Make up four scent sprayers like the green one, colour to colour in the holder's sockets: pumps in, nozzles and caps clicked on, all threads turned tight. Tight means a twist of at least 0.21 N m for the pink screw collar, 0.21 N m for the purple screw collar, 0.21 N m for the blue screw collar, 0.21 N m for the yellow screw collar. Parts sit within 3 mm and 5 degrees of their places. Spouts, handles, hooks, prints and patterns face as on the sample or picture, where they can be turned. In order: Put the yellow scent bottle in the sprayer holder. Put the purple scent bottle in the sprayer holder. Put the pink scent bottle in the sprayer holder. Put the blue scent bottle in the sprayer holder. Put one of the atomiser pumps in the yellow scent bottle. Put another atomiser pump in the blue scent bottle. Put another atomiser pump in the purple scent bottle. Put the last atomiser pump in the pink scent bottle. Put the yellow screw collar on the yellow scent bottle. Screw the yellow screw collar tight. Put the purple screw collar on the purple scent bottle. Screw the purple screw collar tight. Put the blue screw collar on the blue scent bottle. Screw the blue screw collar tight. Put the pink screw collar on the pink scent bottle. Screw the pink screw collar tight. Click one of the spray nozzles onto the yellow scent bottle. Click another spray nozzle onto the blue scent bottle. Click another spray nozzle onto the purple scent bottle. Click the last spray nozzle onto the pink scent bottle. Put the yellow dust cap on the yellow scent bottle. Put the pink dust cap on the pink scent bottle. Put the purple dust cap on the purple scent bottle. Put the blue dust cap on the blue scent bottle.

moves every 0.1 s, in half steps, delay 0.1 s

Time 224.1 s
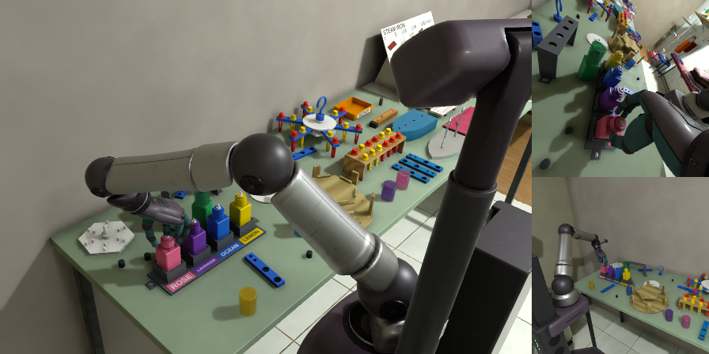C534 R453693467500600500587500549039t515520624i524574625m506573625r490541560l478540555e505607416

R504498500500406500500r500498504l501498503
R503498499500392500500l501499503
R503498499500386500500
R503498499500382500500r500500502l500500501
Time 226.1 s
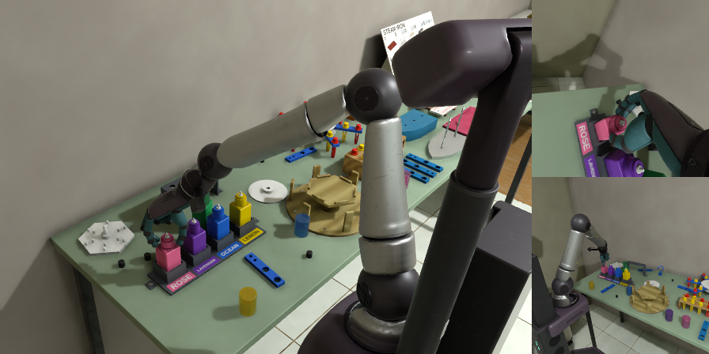C534 R453693466502600500403502478038t515520625i524573625m506573625r490540566l479539559e553595456

R504494502498382504500
R504496502499380502500
R504498502497380501500
R502500501498380499500
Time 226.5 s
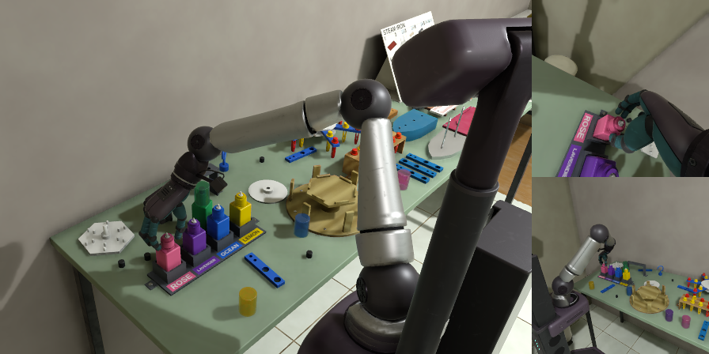C534 R453693466500600501431501428038t515520625i524573625m506573625r490540566l479539559e551611476

R502500501498382499500
R502500501500382500500
R503500499500384500500
R503500499500398500500
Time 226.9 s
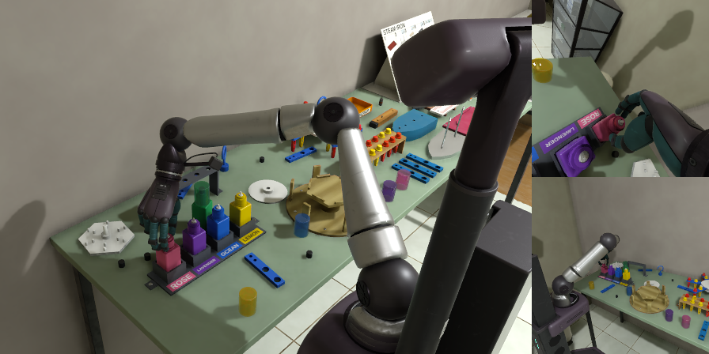C534 R453693467499600500490500401038t515520625i524573625m506573625r490540566l479539559e538624483

R503500499501416498500
R503500499501446498500
hold
hold
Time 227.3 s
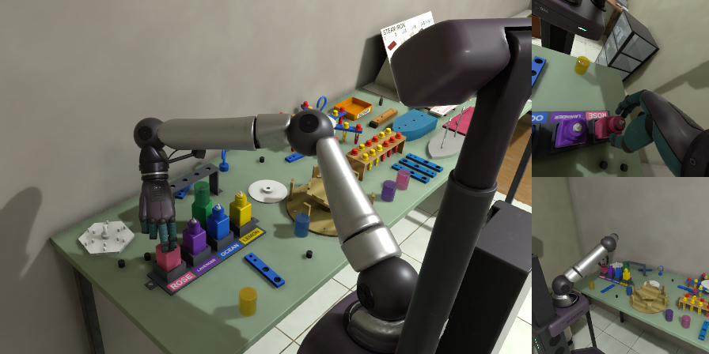C534 R453693466500600500527500404038t515520625i524573625m506573625r490540566l479539559e529629481

hold
hold
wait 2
R503500499500502500500t500506500i500496500m500495500
R503500499500504500500
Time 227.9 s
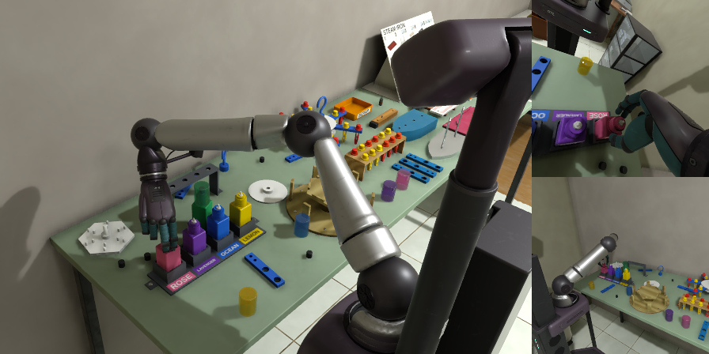C534 R453693466500600500528500404036t515521625i524573625m506572625r490540566l479539559e528629481

Rt500506500i500496500m500495500
R503498499t500505500i500496500m500495500
Rt500505500i500496500m500495500
R503498499500502500500t500500499i500496500m499500500
R503498499500512500500t500500499i500496500
